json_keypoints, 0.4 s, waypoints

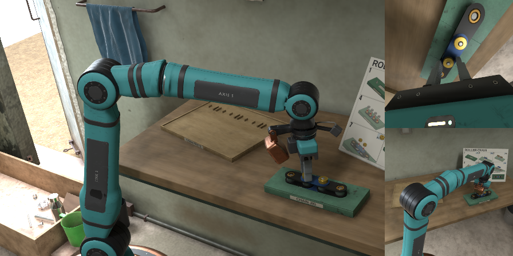R 479 -527 926, 0 0 -100, -59 -81 0, 34. Camera -495 -1451 1809, 49 74 -46, 78 -61 -14
{"arm": {"points": [479.2, -527.3, 1046.5, 494.9, -504.9, 926.5, 463.2, -548.6, 926.4]}}

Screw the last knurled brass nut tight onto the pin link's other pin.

{"arm": {"points": [480.5, -530.8, 1070.8, 485.3, -503.7, 950.9, 474.7, -556.6, 950.7]}}
